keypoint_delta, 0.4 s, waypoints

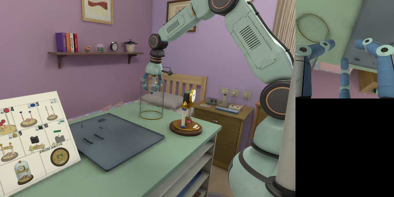R 27 221 960, -10 99 13, -83 -1 -56, 42, tips 0 -29 147, 25 14 146, -25 14 146. Base. Camera 1298, 1 27 96, 100 -3 0

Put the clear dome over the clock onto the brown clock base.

R519424637502502496476491536t500500500i500500500m500500500 B500500500
